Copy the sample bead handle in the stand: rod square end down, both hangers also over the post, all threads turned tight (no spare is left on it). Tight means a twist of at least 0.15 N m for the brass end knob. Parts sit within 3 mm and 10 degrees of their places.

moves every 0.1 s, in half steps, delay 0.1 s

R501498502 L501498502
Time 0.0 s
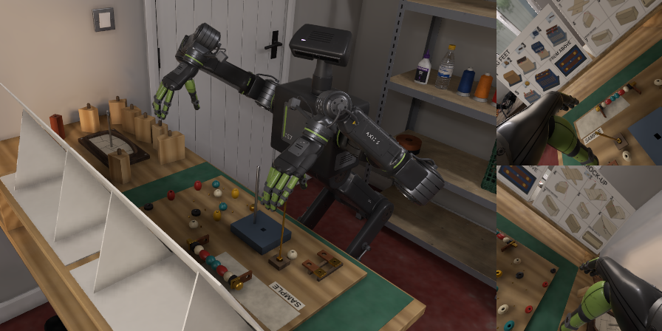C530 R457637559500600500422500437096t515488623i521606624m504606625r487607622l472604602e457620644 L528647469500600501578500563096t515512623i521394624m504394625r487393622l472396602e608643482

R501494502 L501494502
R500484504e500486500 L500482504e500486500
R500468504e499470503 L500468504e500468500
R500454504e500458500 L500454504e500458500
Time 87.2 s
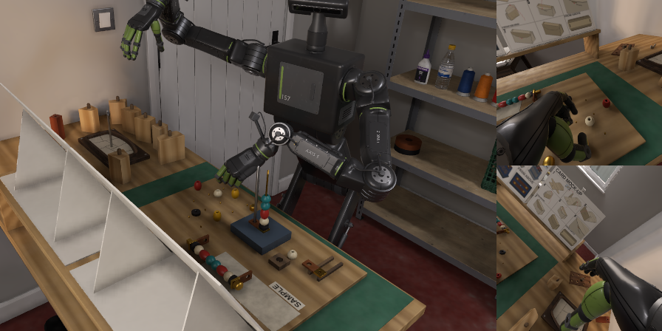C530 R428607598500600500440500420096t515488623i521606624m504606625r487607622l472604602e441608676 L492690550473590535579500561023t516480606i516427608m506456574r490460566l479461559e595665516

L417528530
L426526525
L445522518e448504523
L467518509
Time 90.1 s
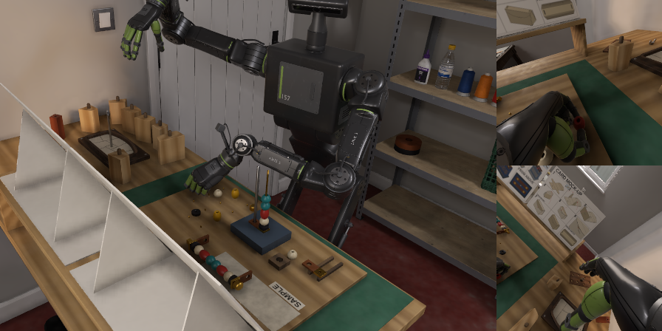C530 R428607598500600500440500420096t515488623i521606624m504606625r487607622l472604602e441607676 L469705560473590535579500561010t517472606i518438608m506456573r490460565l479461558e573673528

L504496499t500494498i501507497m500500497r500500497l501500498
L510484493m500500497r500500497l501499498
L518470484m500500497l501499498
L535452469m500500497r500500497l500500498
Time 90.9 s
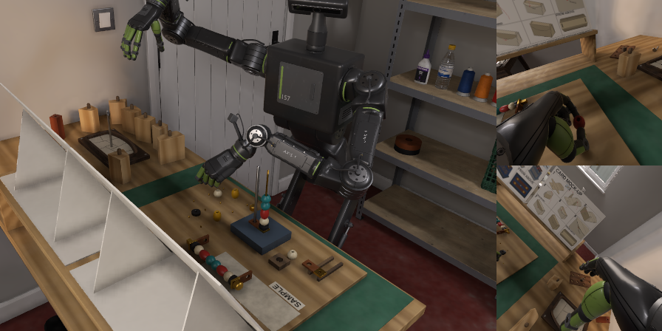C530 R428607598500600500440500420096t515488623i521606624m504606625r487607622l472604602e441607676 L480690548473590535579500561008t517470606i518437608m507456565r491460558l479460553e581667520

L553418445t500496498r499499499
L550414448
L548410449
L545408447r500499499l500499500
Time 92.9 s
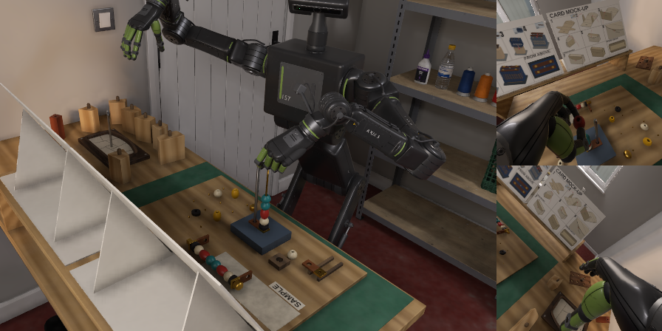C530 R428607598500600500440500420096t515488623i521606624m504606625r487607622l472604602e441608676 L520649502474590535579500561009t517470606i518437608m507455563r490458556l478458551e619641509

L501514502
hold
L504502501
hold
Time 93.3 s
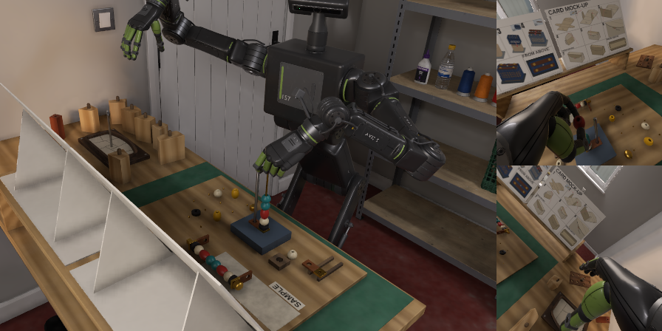C530 R428607598500600500440500420096t515488623i521606624m504606625r487607622l472604602e441608676 L519652502474590535579499561009t517470606i518437608m507455563r490458556l478458551e619642509

hold
L501506502t500495498i502509496r500499500
L500514500i502510495
L502522499t500494497
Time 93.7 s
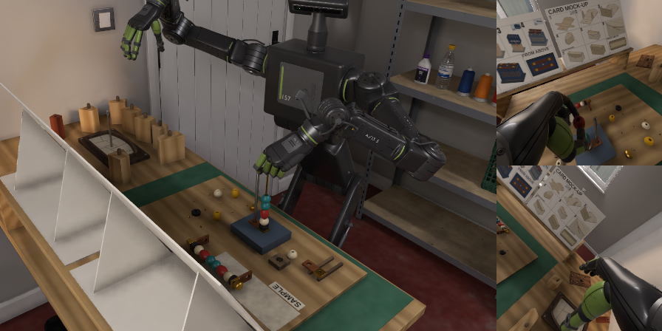C530 R428607598500600500440500420096t515488623i521606624m504606625r487607622l472604602e441608676 L519653502474590535579499561009t517470607i518438608m507455563r490457556l478458551e620643509

L502526501
L502528501
L502528501
L502528501
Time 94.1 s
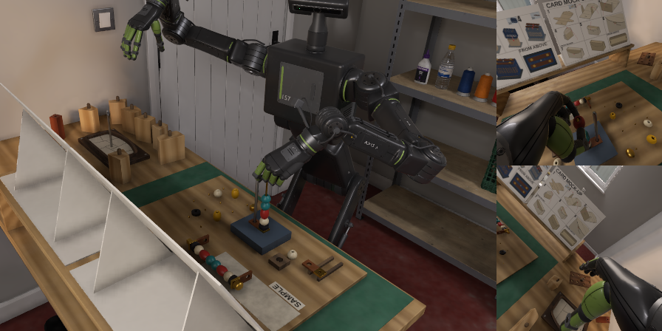C530 R428607598500600500440500420096t515488623i521606624m504606625r487607622l472604602e441608676 L519659502474590535579499561009t517470607i518438608m507455563r490457556l478458551e621645510

L502528501
L502530501
L502528501
L502524501
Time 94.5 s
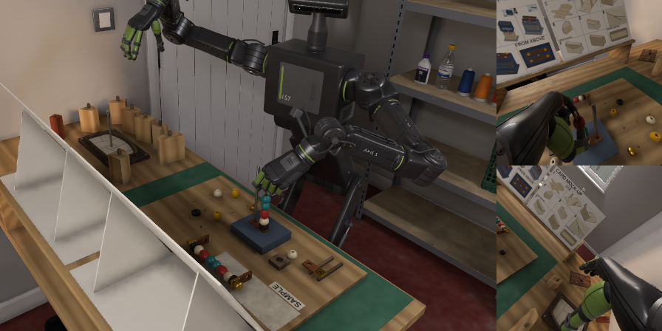C530 R428607598500600500440500420096t515488623i521606624m504606625r487607622l472604602e441608676 L519666502474590535579499561009t517470607i518438608m507455563r490457556l478458551e623648511

L502518501t500496498i501507497
L502510501t500499499i500503499
Lt500501500i500499500
Lt500504501i500497500
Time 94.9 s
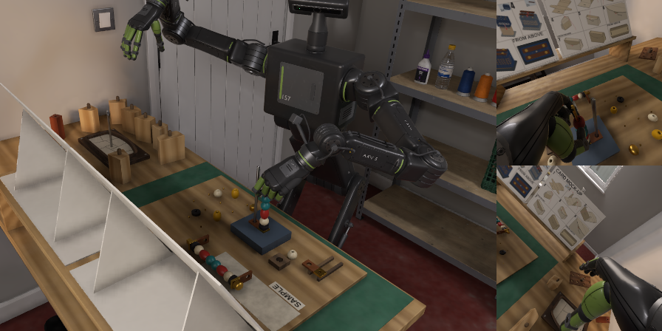C530 R428607598500600500440500420096t515488623i521606624m504606625r487607622l472604602e441608676 L519669502474590535579499561009t517470607i518437608m507455563r490457556l478458551e623649512

Lt500505500i500495499
Lt499510500i499490499m500501505r500502503l501502502
Lt499506499i499492499m500501506r500503504l500501503
Li499496500m500500506r500502506l501502505
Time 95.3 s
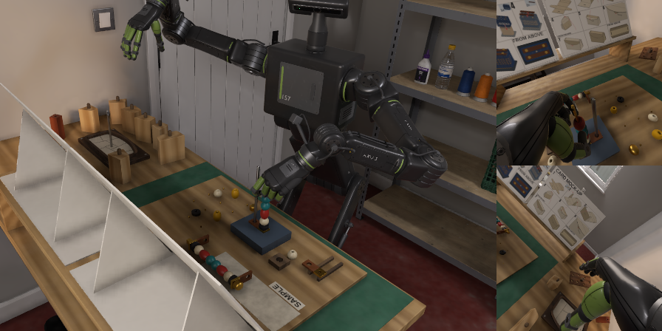C530 R428607598500600500440500420096t515488623i521606624m504606625r487607622l472604602e441608676 L519669502474590535579499561021t517479607i517428608m507456566r490458558l479459552e624649512

L502496499m500500506l500501503
L512492492m500500505l501502503
L527488484501498502500r500500502l500501503
L551484489501494502500m500500502r500500502
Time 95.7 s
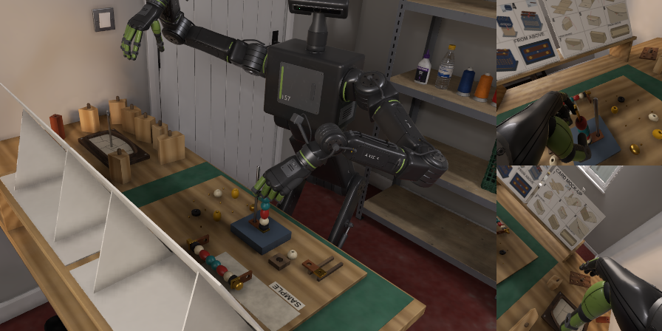C530 R428607598500600500440500420096t515488623i521606624m504606625r487607622l472604602e441608676 L521668501473590535579500562023t516480606i516427608m507456573r490460563l479461557e624649512

L569482507500494500500r500500502
L568488541500494500500r500500502l500500501
L552498572500492500500
L522514591500492500500
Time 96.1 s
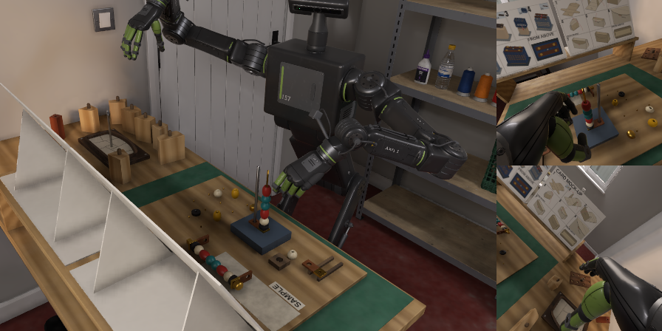C530 R429606598500600500440500420096t515488623i521606624m504606625r487607622l472604602e441608676 L534666505471590533576500565023t516480606i516427608m507456574r490460566l478461559e637645516

L490526596500492500500
L462534592500492500500e461532488
L443540583500492500500
L431542570500490500500
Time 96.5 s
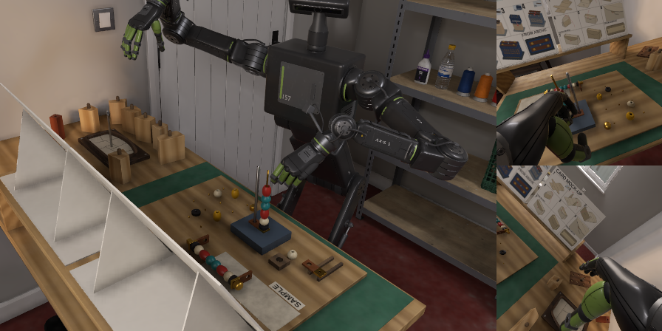C530 R429606598500600500440500420096t515488623i521606624m504606625r487607622l472604602e441607676 L530672525469590531571500570023t516480606i516427608m507456574r490460566l478461559e638646518

L424544561500490500500
L418542555
L414544550501496502500
L415546543
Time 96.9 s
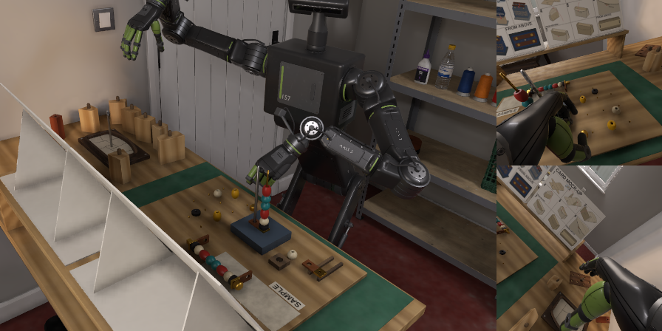C530 R428607598500600500440500420096t515488623i521606624m504606625r487607622l472604602e441607676 L513682538468590530568500574023t516480606i516427608m507456574r490460566l478461559e617661516

L415548539e407540518
L418550534
L427548527
L450540521
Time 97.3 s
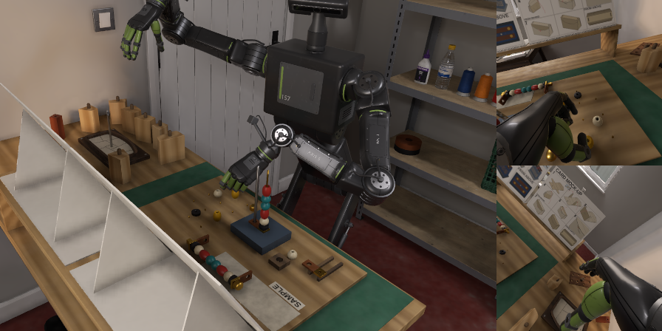C530 R428607598500600500440500420096t515488623i521606624m504606625r487607622l472604602e441608676 L496691545467590530567500574023t516480606i516427608m507456574r490460566l478461559e597671520

L472530512
L489516505
hold
hold
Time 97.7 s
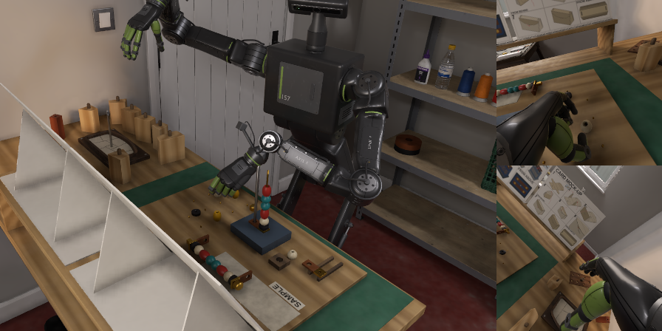C530 R428607598500600500440500420096t515488623i521606624m504606625r487607622l472604602e441607676 L488698548467590530567500574023t516480606i516427608m507456574r490460566l478461559e590675524

hold
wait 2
L499504504
L496512507
L491520511499502498500
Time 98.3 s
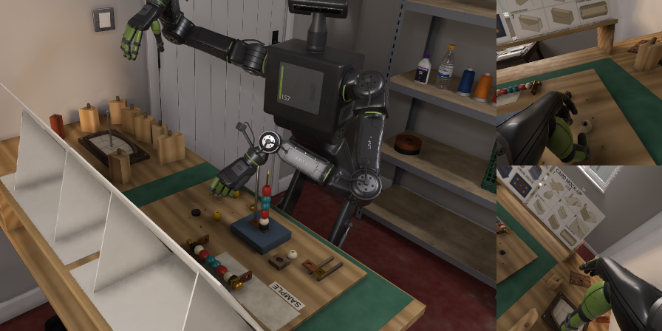C530 R428607598500600500440500420096t515488623i521606624m504606625r487607622l472604602e441607676 L488699549467590530567500574023t516480606i516427608m507456574r490460566l478461559e590675524

L491522513
L494520508
L499518504
L502510501
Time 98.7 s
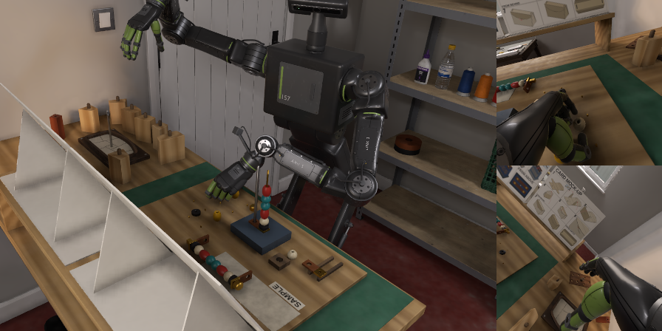C530 R428607598500600500440500420096t515488623i521606624m504606625r487607622l472604602e441608676 L486704551468590530568500574023t516480606i516427608m507456574r490460566l478461559e588677526

hold
hold
Lt501495500i501505500
hold
Li501505500
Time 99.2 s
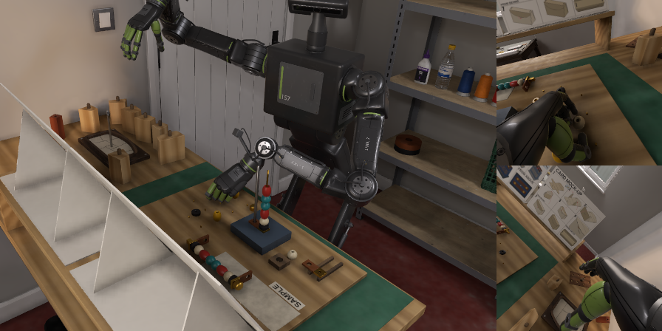C530 R428607598500600500440500420096t515488623i521606624m504606625r487607622l472604602e441607676 L486705551468590530568500574022t517479606i517428608m507456574r490460566l478461559e588678527

Lt500498500i500505500
Lt500498500i500505500
Lt500498500i500505500
Lt500497500i500505500
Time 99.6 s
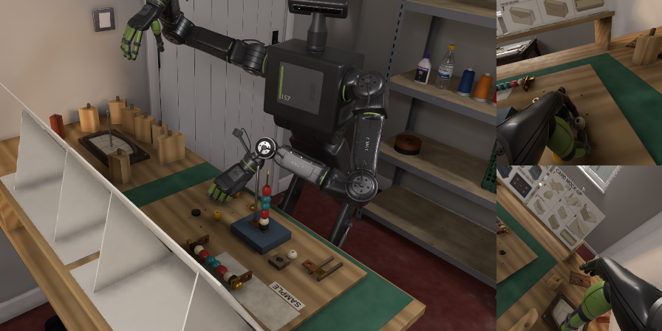C530 R428607598500600500440500420096t515488623i521606624m504606625r487607622l472604602e441607676 L486705551468590530568500574014t517474606i517435608m507456574r490460566l478461559e588678527

Lt500500499i500501499
Lt500497499i501503498m500500497r500500498l501499498
Lt500495498i501505497r500500497
L502496499m500500497r500500497l501499497
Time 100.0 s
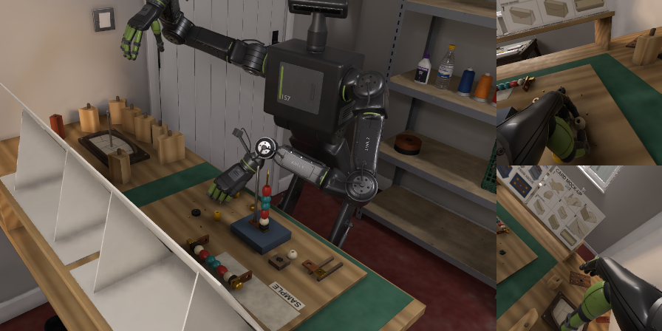C530 R428607598500600500440500420096t515488623i521606624m504606625r487607622l472604602e441607676 L486705551468590530568500574012t517474606i518436608m507456573r490460566l479461559e588678527

L506484498t501494498i501507497m500500497r500500497
L511470495m500500497r500500497l500500498
L523448485m500500497r500500497l500500498e508474477
L533430478t500497499i501506499m500500497r500500497l500500498e516464468
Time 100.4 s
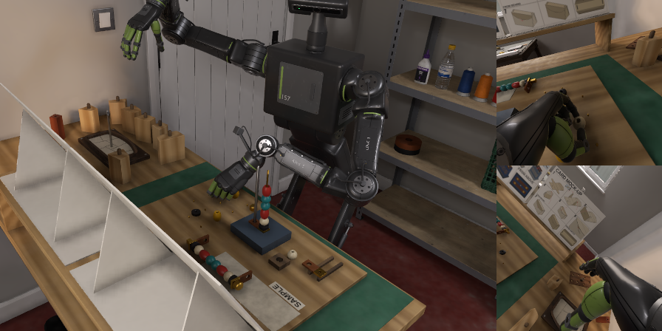C530 R428607598500600500440500420096t515488623i521606624m504606625r487607622l472604602e441607676 L487702550468590530568500574010t518472606i518436608m507456569r490460562l479460556e588677526

L544420473t500498499i501505499m500500497l500499498e524460466
L548418472t499499499r500499498e529458465
L549414469t499498498
L549412469t499497498i501506497m500499499r499499499l500499499
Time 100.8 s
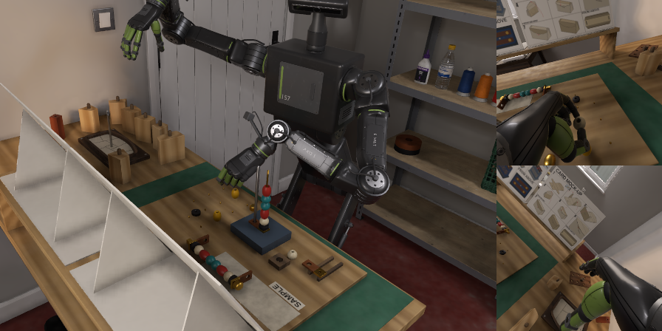C530 R428607598500600500440500420096t515488623i521606624m504606625r487607622l472604602e441607676 L495686544468590529567500574010t518472607i518436609m507456566r490460559l479459553e593669519

L547412468i501507497m500499498r499499499
L546414466t500496498l500499499
L545416462t500495498i501508496r500499499l500500499
L543418454m500500499r500499499
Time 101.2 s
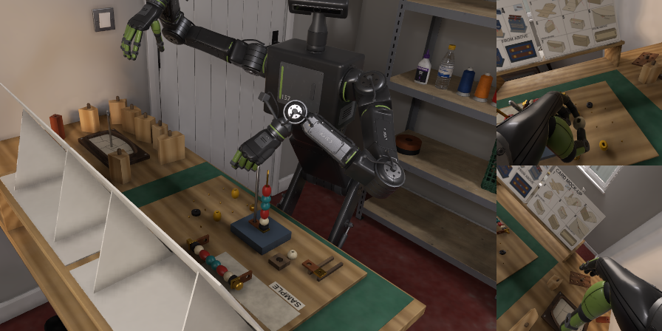C530 R428607598500600500440500420096t515488623i521606624m504606625r487607622l472604602e441608676 L504668537468590529567500574011t518471606i518436608m507455564r490458557l478458552e600659513

L538424445t500497498i501507497r500499499
L537432433i501506497r500499499
L534448422t500499499i501504499m500500501
L531462414m500501502r500500501l501501501
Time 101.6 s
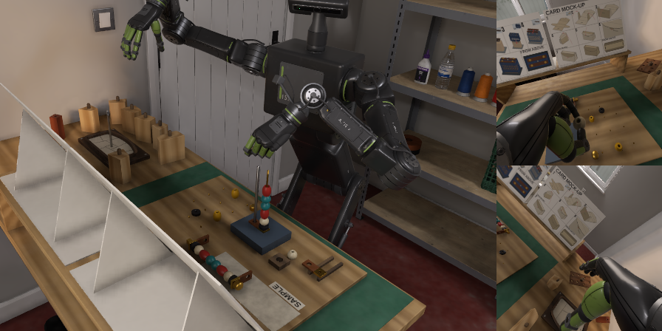C530 R428607598500600500440500420096t515488623i521606624m504606625r487607622l472604602e441608676 L512652525468590529568500574010t518471607i518436608m507455563r490457556l478458551e607649509

L529480413t499499499m500501503r500501502l501501502
L525494420r500501502
L518506441t499498498i500506497
L512510463t500497498i501506497m500500499
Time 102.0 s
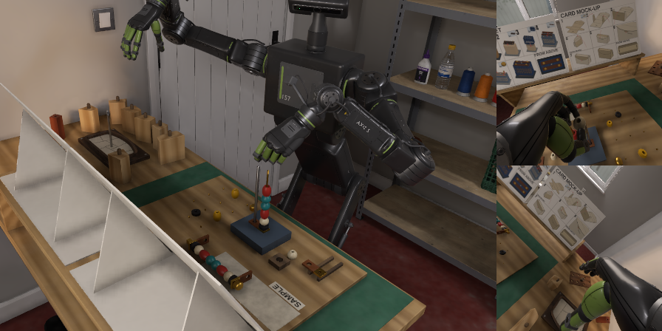C530 R428607598500600500440500420096t515488623i521606624m504606625r487607622l472604602e441608676 L518647507468590530568500574011t517472607i518436609m507456566r490458558l479459553e614646509

L508506483t500498499r500499499l500499499
Lt500499499i501504498
Lm500500501r500500501l500500501
hold
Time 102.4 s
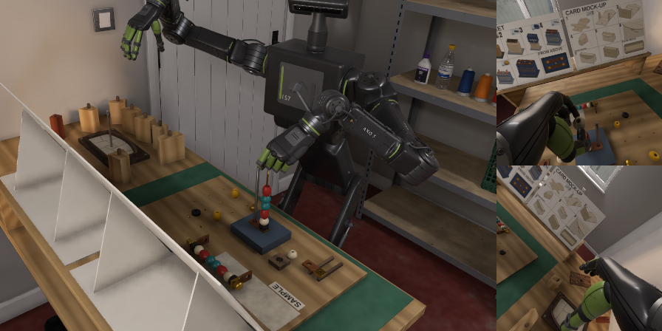C530 R428607598500600500440500420096t515488623i521606624m504606625r487607622l472604602e441608676 L519649502468590530568500574011t518472607i518436608m507456565r490457558l478459552e616646510

L501500502
L502504501
L502510501
L502514501
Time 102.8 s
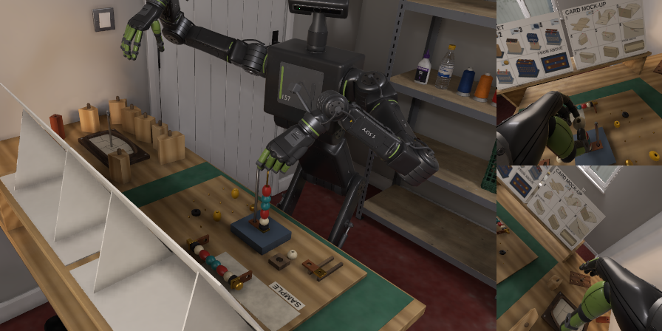C530 R428607598500600500440500420096t515488623i521606624m504606625r487607622l472604602e441608676 L519650502468590529567500574011t518472606i518436608m507456566r490458559l478459554e616647510

L502514501
L504508499
hold
L502498501
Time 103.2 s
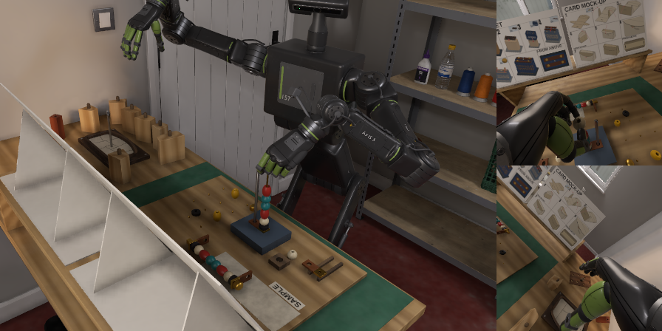C530 R428607598500600500440500420096t515488623i521606624m504606625r487607622l472604602e441608676 L519652502468590529567500574011t518472606i518436608m507456566r490458559l478459554e618648510

hold
L502500501m500500501
L502506501i501505498
L502514501m499500500r500500499
L502520501t499498499m500500499l500500499
L502524501e514504504
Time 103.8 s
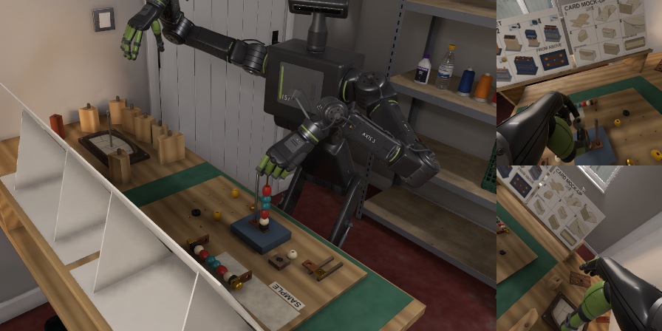C530 R428607598500600500440500420096t515488623i521606624m504606625r487607622l472604602e441608676 L519654502468590529567500574011t518472606i518436608m506456567r490458559l478459554e618649511

L502526499e512506505
L502526499
L502524501
L502518501i500504499
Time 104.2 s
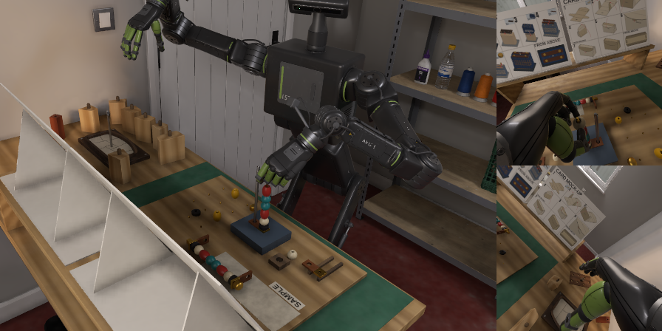C530 R428607598500600500440500420096t515488623i521606624m504606625r487607622l472604602e441607676 L519660502468590529567500574010t517472607i518436608m507456566r490458558l478459553e620650512

L502510501t500499500i500501500
Lt500501500i500499500
Lt500504500i500497500
Lt500506501i500495499
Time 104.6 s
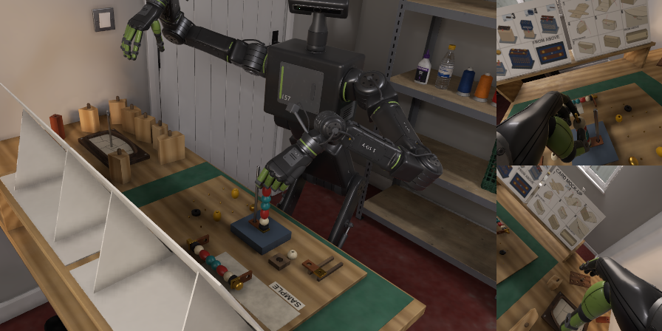C530 R428607598500600500440500420096t515488623i521606624m504606625r487607622l472604602e441608676 L519663502468590529567500574011t517472607i518435609m507456566r490458558l478459553e621652512

Lt499509501i499491499m500500504r500500502l500500502
Lt499505499i499493499m500500506
Li499497500m500500506r500503504l501502503
L504496501t500500499i499499500m500500504r500502504l501502503
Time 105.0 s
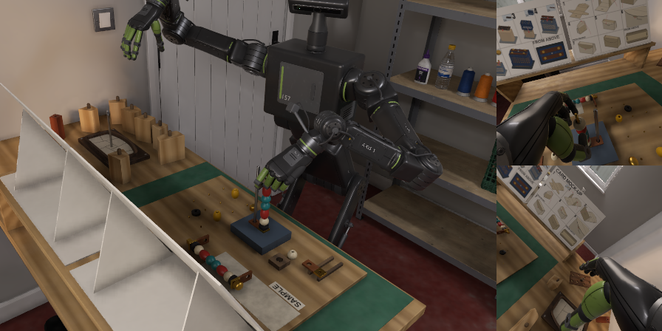C530 R428607598500600500440500420096t515488623i521606624m504606625r487607622l472604602e441608676 L519663502468590529567500574024t516481607i517426608m507456569r490458560l478459554e621651512

L511492495500496500500r500502503l501501504
L519484486499490498500m500500502r500500502
L521464486499482498500r500500502
L516446491499474498500l500500501
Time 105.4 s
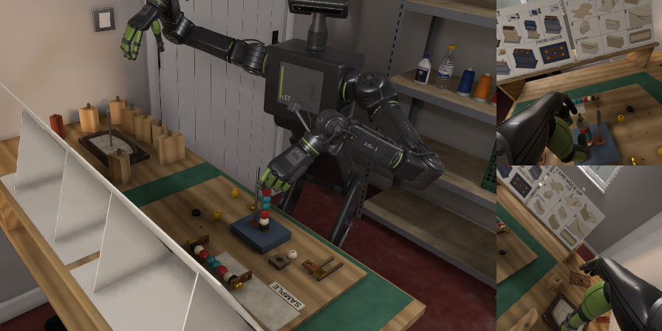C530 R428607598500600500440500420096t515488623i521606624m504606625r487607622l472604602e441608676 L521661500467590528565500576025t516481606i516426608m507456574r490461564l479461559e622650512

L492438509499470498500r500499501
L464438527499466498500
L440454538499464498500
L425474542499464498500
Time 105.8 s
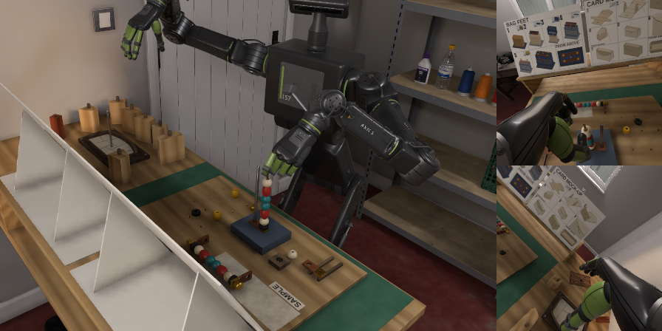C530 R429606598500600500440500420096t515488623i521606624m504606625r487607622l472604602e441607676 L519649501463591521547499588025t516481606i516426608m507456574r490460566l479461560e614646509

L421498544499464496500
L422516541499464496500e387486505
L428534539499464498500e403478511
L434548538499462498500e418468511
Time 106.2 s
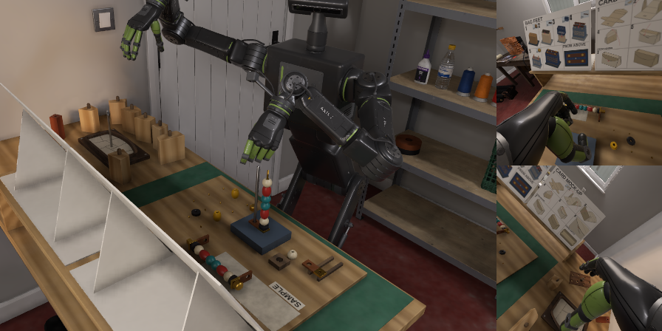C530 R428607598500600500440500420096t515488623i521606624m504606625r487607622l472604602e441608676 L502648509462592510522498598025t516481606i516426608m507456574r490460566l479461560e589642508

L442558536499464498500e429464512
L447566532499464498500e426466519
L453568530500464500500e426470525
L457574531499464498500e424476532
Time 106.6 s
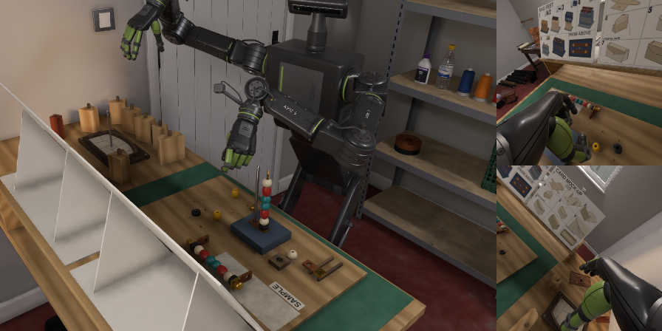C530 R428607598500600500440500420096t515488623i521606624m504606625r487607622l472604602e441608676 L489661517462593499495499600025t516481606i516426608m507456574r490460566l479461560e573635511

L463578531501464498500e424484539
L469578530499462498500e429506543
L473578529499462498500
L475580528501464498500
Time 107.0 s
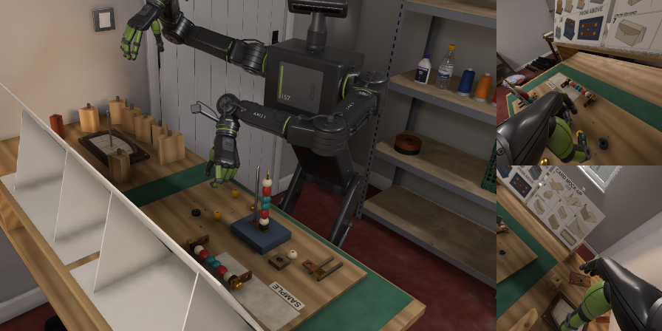C530 R428607598500600500440500420096t515488623i521606624m504606625r487607622l472604602e441607676 L480678523466593489468499595025t516481606i516426608m507456574r490460566l479461560e557633519

L478580525500466500500
L483574520500470500500
L489556512499476498500
L493534504500484500500
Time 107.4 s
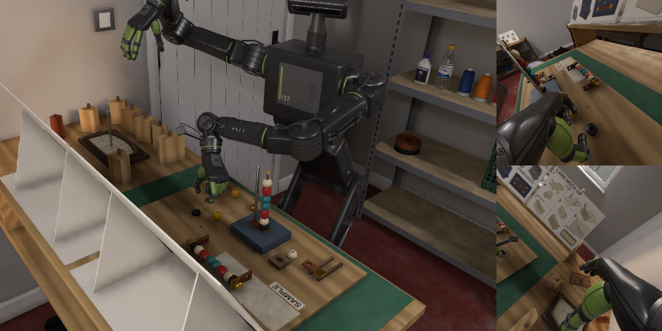C530 R428607598500600500440500420096t515488623i521606624m504606625r487607622l472604602e441608676 L475695528471594481445500583025t516481606i516426608m507456574r490460566l479461560e545644531

L498516501
L502504499500498500500
hold
L502496501
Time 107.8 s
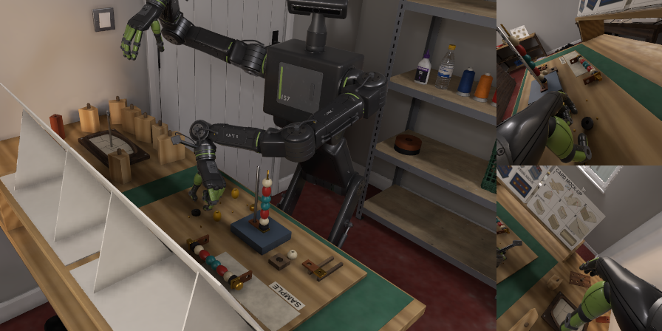C530 R428607598500600500440500420096t515488623i521606624m504606625r487607622l472604602e441608676 L474701528473594479439501579025t516481606i516426608m507456574r490460566l479461560e542647535

hold
hold
L499504496
L493510491
L491516490501500502500
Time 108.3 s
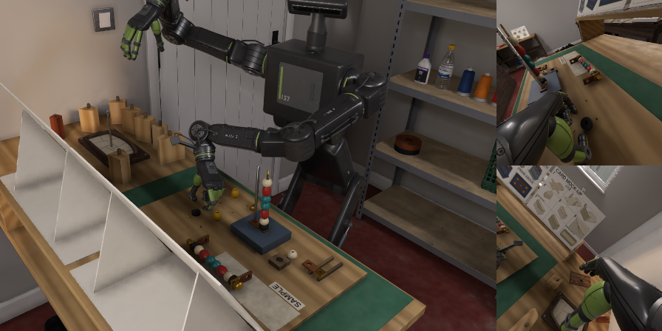C530 R428607598500600500440500420096t515488623i521606624m504606625r487607622l472604602e441608676 L473701527473594479439501579025t516481606i516426608m507456574r490460566l479461560e542647536

L490518488
L493520491
L499518496
L502510499
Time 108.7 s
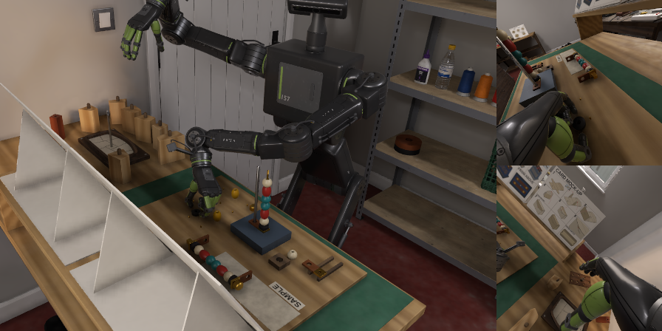C530 R428607598500600500440500420096t515488623i521606624m504606625r487607622l472604602e441608676 L471706525473594479439500579025t516481606i516426608m507456574r490460566l479461560e541648538

hold
L502498501
Lt501496500i501505500
hold
Lt500496500i500505500
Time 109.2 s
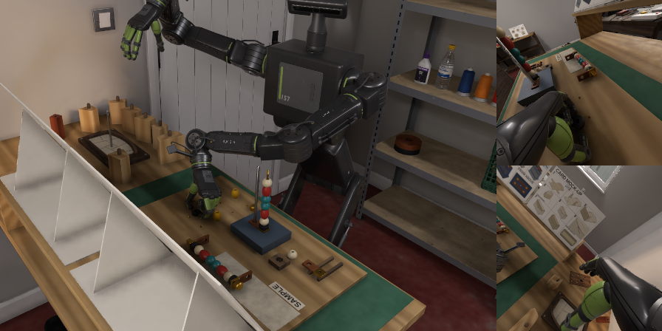C530 R428607598500600500440500420096t515488623i521606624m504606625r487607622l472604602e441608676 L471707525473594479439500579023t517480606i516427608m507456574r490460566l479461560e541649538

Li500505500
Lt500497500i501505500
Li500505500
Lt501497500i501505500
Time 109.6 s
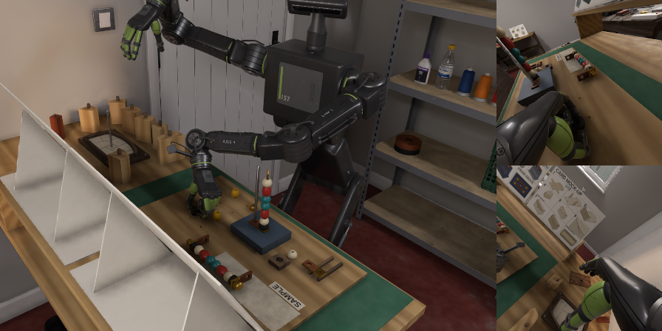C530 R428607598500600500440500420096t515488623i521606624m504606625r487607622l472604602e441608676 L471707525473594479439500579015t517476606i517434608m507456574r490460566l479461560e541649538

Lt500499500i500501500
Lt500499499i501502499m500500499
Lt500496498i501504497m500500497r500500497l500500498
Lt500495498i501506497l501500497
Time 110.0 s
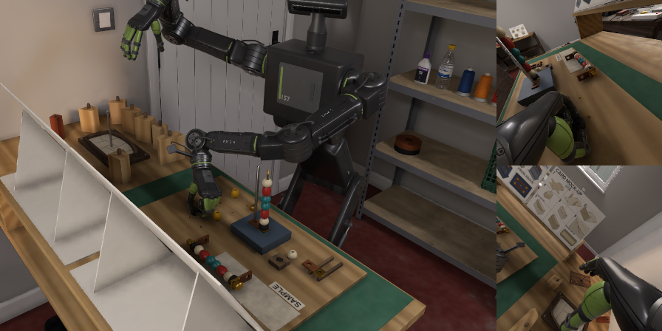C530 R428607598500600500440500420096t515488623i521606624m504606625r487607622l472604602e441608676 L471707525473594479439500579013t517474606i518436608m507456574r490460566l479461560e541649538

Lm500500497r500500497
L504490499502504499500t500495499i501507498m500500497r500500497l501499497
L504476499502508499500t500495498m500500497r500500497
L509456495501516502500m500500497r500500497l500500498
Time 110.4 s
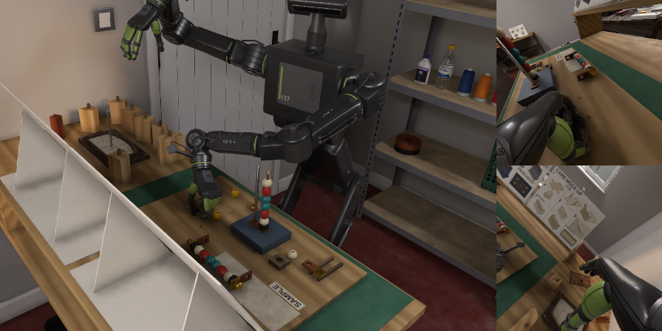C530 R428607598500600500440500420096t515488623i521606624m504606625r487607622l472604602e441608676 L471706525473594480440500580011t517472606i518436608m507456570r490460562l479461556e541649538

L519434493498524501500m500500497r500500497l500500498
L527416486500532500500
L532410482500536500500m500500497r500499498l500499498e551446438
L538408479500536500500e556442440
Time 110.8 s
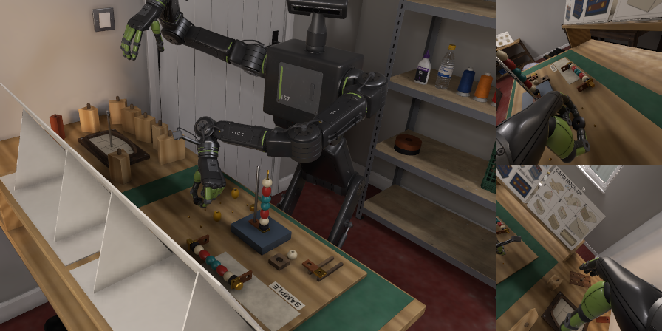C530 R428607598500600500440500420096t515488623i521606624m504606625r487607622l472604602e441608676 L473693524469594484454500589011t518472607i518436608m507456566r491460558l479460553e548643528

L536408479500536500500e558446448
L536410479500536500500m500499498r499499499l500499499e563448453
L537410477500536500500
L545412475500536500500
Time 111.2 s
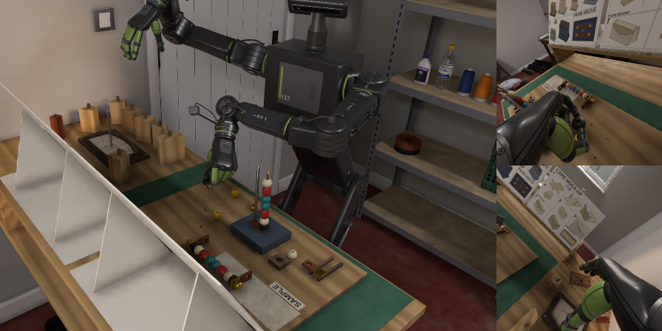C530 R428607598500600500440500420096t515488623i521606624m504606625r487607622l472604602e441607676 L480674520466594493479500598011t518472607i518436608m507456564r490459557l479459552e561631516

L552418472499536498500r500499499
L562428470499536498500
L572438467502536499500e608476471
L581452464502538499500e619484478
